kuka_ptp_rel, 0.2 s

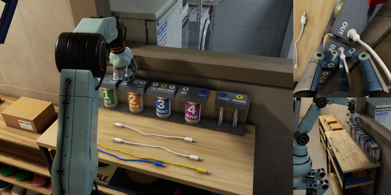R joints -16 14 78 -10 59 20, 582 132 172, 29 -1 -96, 96 0 29, 8, tips 0 -11 144, 9 7 145, -10 7 146. Torso joints 53. Base. Camera -277 -303 718, 76 31 -57, 34 -94 -5

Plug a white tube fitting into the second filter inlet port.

PTP_REL {A1 0.10, A2 0.24, A3 0.68, A4 -0.03, A5 -0.91, A6 0.06}
GRIP(34.0)
SET_index({index_x 0.4, index_y 0.4, index_z 1.0})
SET_middle({middle_x -0.1, middle_y 1.5, middle_z 0.0})
